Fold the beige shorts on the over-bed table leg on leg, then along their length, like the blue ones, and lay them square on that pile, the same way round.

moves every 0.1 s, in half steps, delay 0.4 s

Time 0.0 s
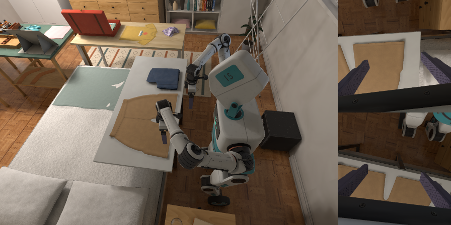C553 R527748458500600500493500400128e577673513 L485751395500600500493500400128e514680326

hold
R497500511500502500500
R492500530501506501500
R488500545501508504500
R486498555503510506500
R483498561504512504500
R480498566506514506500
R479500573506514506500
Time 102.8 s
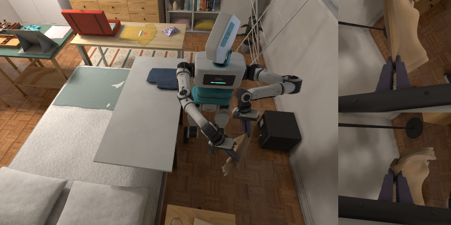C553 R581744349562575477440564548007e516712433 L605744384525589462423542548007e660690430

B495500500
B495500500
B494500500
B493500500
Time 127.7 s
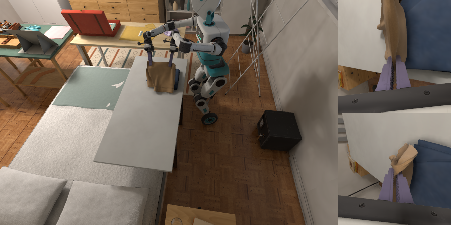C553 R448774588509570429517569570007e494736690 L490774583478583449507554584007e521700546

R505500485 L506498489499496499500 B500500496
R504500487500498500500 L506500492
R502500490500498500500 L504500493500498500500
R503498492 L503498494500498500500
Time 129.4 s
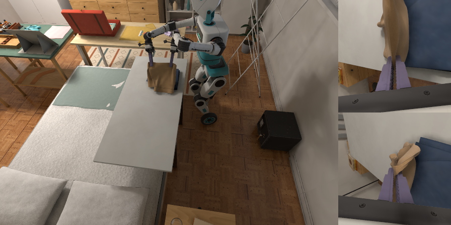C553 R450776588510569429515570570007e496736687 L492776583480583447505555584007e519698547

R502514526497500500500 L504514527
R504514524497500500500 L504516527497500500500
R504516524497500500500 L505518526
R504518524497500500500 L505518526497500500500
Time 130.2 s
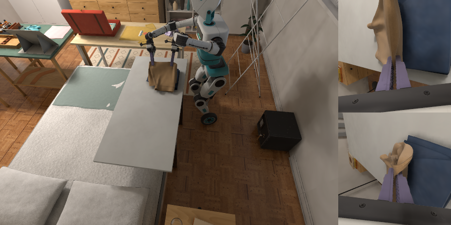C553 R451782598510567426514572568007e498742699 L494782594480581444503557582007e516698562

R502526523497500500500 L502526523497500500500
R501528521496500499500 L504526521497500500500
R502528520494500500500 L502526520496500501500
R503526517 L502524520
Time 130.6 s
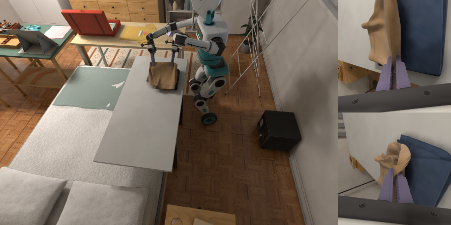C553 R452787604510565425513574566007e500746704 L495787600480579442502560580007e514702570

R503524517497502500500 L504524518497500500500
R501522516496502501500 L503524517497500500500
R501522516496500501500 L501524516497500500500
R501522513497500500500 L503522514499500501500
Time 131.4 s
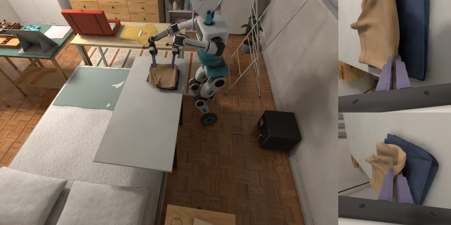C553 R453798612509561421513578562007e505754711 L495799608480576438501564577007e513711583

R500510506 L500508506
hold
hold
R500500500500502500500
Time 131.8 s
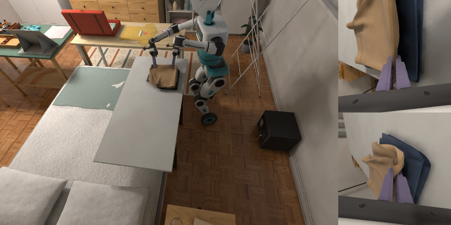C553 R453803614510559420513579560007e507756712 L496803610480574436501565576007e513716587

L500500500
hold
hold
R501500501 L503500503
R501500504 L503500506
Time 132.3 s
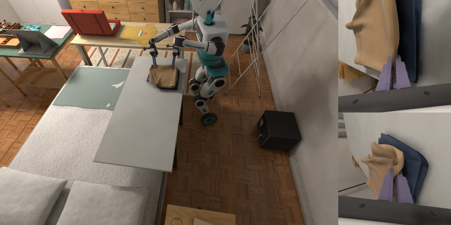C553 R453804614509559420513579560007e507757713 L496804611480574436501565576007e513717588

R501502507 L504500507503500500500
R503502509 L504500507e497510491
R504500507 L503500506
R503500506 L503502506
hold
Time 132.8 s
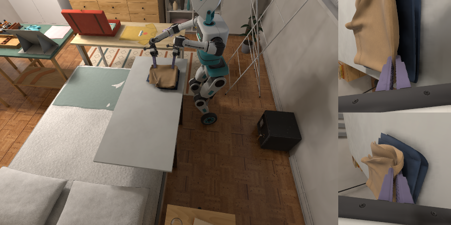C553 R453804614509559420513579560007e507757713 L496804611480574436500565576007e513718589

hold
hold
R500500500500500500519 L501500501501500501519
hold
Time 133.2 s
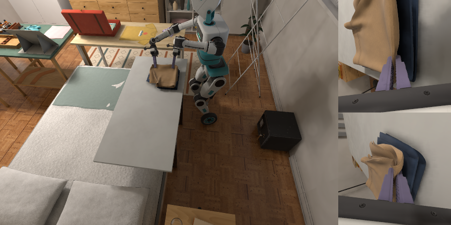C553 R454804616509559420513579560007e508757715 L497804612480575437500564576007e513719588

hold
hold
hold
hold
R500500503 L500500503501500499500
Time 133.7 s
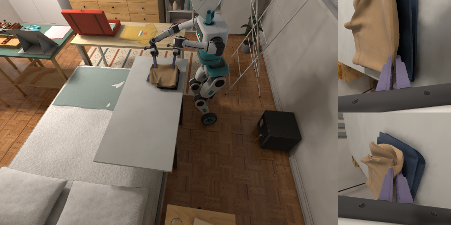C553 R454804616509559420513579560012e508757715 L497804613479575437500564577007e513719588

R501500507 L498498507
R501498510 L500498511503500500500
R501498513 L501498513504502499500
R500496514 L501498513504502499500
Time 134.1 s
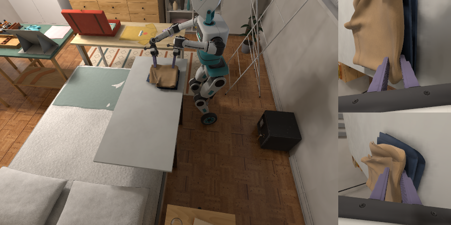C553 R454804616509559420513579560026e508757715 L497804613479575437500564577026e513719588

R500496514 L501496513506500500500e499506496
R501496513 L501496516506500500500e499508496
R503496514501500499500 L500496514506500500500e499504496
R501494516 L500494514506500500503
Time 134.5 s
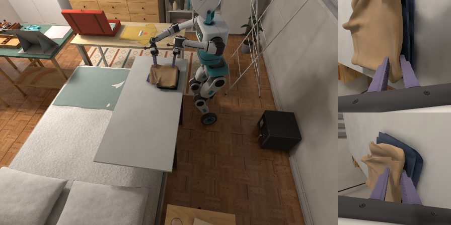C553 R454804618509559420513579560026e509757716 L497804615480577439501562578026e513719588

R501496516503498500500 L503496514506500500500
R501496516503498500503 L503496517506500500500
R501492516 L501494518507502499500
R501492518503500500500 L501492518507502499503
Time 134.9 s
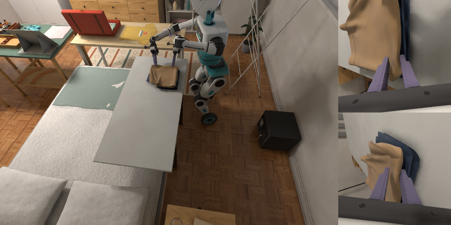C553 R454803621509559420513579560026e509757719 L497803618479579443501559581026e513720588

R501492521 L501492521507500499500
R502490523503500500500 L502490523508500500500
R502488523504500499500 L501488521508500500500
R501488518507500499505 L501488518510500499504
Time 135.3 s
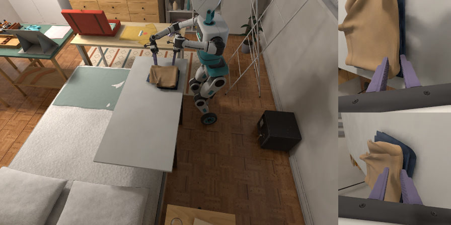C553 R455802625510560421513578561029e510755721 L497802622479582447502555583029e513719588

R500486514507500499500 L500486514510502499500
R500484511506498500504 L500484508507502499504
R498482507507498502500 L501482504507500499500
R496478504510500502506 L503478500509500497506
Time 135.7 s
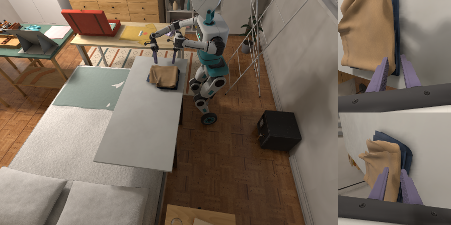C553 R455799630510563423513576563029e511753724 L498799627480585452502550587030e513718588

R494472503511502503500 L501474496509500497500
R491470503513502504507 L501470496509500497507
R489468503513502504500 L503468497509502497500
R489468500511502506507 L503468497507502496507
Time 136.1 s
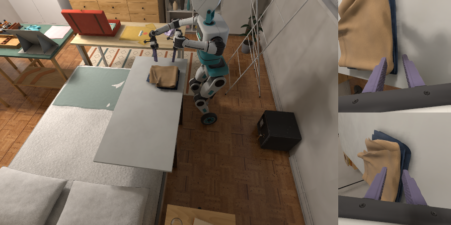C553 R455796632510567426512573567038e510750725 L498796629480588457503544590038e513716585

R489468500511502506500 L501468496507500496500
R487468501511502503507 L501468496507500496507
R489468500511502503500 L502470493507500496500
R489470497511502503506 L500470489507500496506
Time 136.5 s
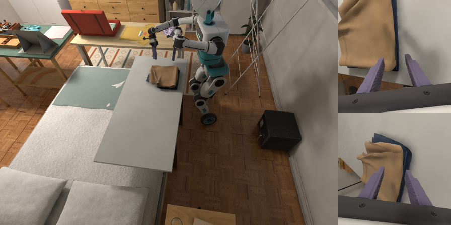C553 R453789633507573432511567574051e507744725 L498789628482591464505537593051e512712579

R490472493511500503500 L502472484507500496500
R489472488510500502506 L502472479506500497506
R489472486508502503500 L500472475506502497500e508480459
R488472481508502503506 L500472472506502497506e511476456
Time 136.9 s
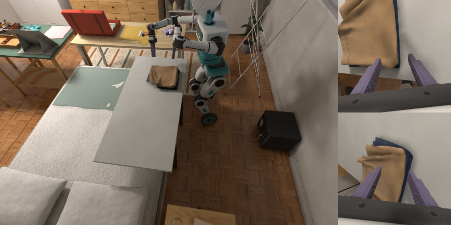C553 R450782633503579439510560579065e505738723 L499782627484594469506532595065e512709573

R489474480510502502500 L501474469506500497500e509484458
R489472477508502503506 L501474466506500497506e509488455
R488474476508500503500 L499474465506500497500
R488474476508500503506 L499474462504500496506
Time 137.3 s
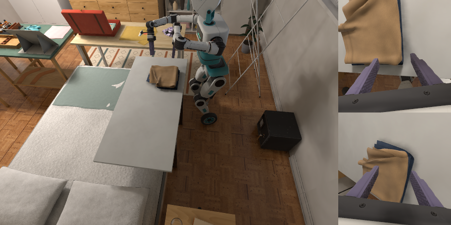C553 R448776631501584445510555583077e502733718 L499776622486596475508527596077e513705565

R489476474508502503500 L501476460503500497500
R488476473508502503505 L499476462504500499505
R488476473507502502500 L499476462506500497500
R490482479506500500500 L499482470503500497500
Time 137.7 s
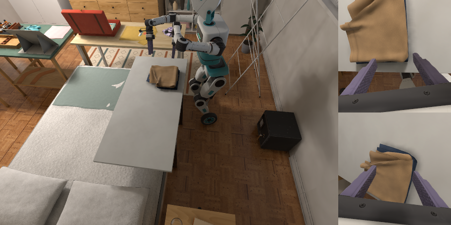C553 R445770626499587451510549587089e498727710 L499770615488597480509522597089e516702554

R496492490 L500492486
hold
hold
hold
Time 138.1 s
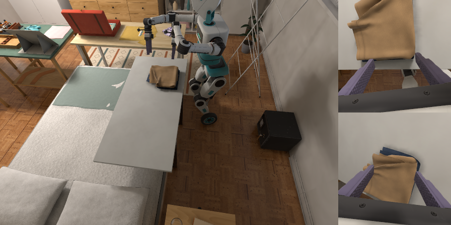C553 R443764620497590457510543589100e496722701 L499764606489598483509518598100e519701544

L489506480501500499492
L479512461503500500483
L474516453506500500500
L474518453506500500474
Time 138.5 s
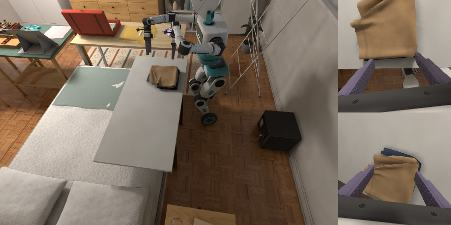C553 R442763619498591458510542590100e496720698 L499763605490598483510517598100e520701542

L473520451
L470524451503500500490
L470526451506500500500
L471528450506500500491
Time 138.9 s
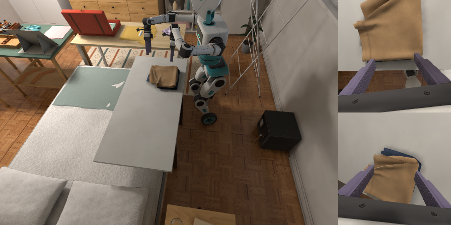C553 R442763619497591458510542590100e496720698 L495765598490599486510515598084e522703535

L473530451506502500500
L470532454506502500490
L470536454506500500500
L471538456506500500489
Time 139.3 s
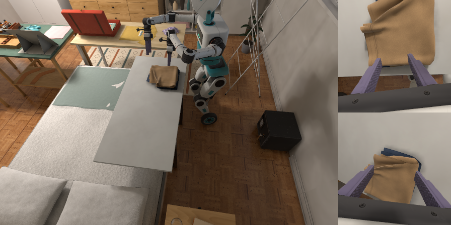C553 R442763619498591458510542590100e496720698 L489770587491599489510512599064e526708526

L470542457506500500500
L470546457506500500492
L471548461506500500500
L474548467506500500500
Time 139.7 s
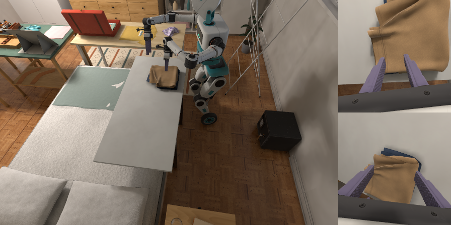C553 R442763619498591458510542590100e496720698 L482778576491599494511507599045e531714519

L482544478504500501500
L489540488
L492538494500500500500e496508501
L494534497500500497497
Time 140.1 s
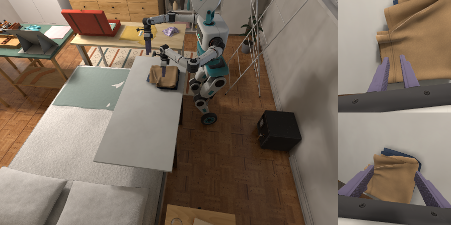C553 R442763619498591458510542590100e496720698 L476788567492600499511502599026e534720515

L494530500
L497530500500500497500
L497526500
L500522500500500497500
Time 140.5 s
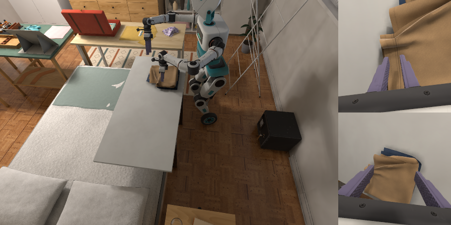C553 R442763619497591458510542590100e496720698 L473797564492600501511500599026e534724514

L500512500
hold
hold
hold
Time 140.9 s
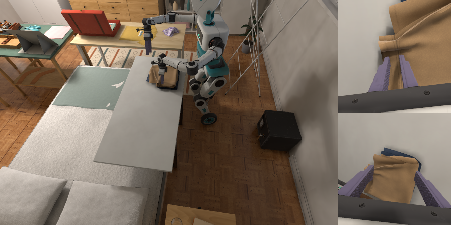C553 R442763619498591458510542590100e496720698 L472804564494600501511500599023e533726516

hold
L494500500
L487500501
L484500501500500497500
L484500501
L484502501
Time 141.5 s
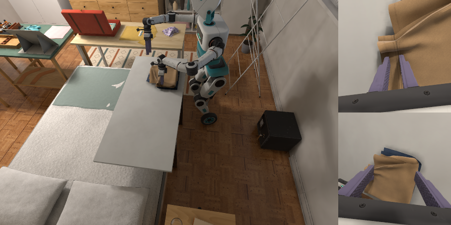C553 R442763619498591458510542590100e496720698 L472805564495600501511500599023e533727516

L484502501499500499500
L484500501
L483500503500500497500
L483502500
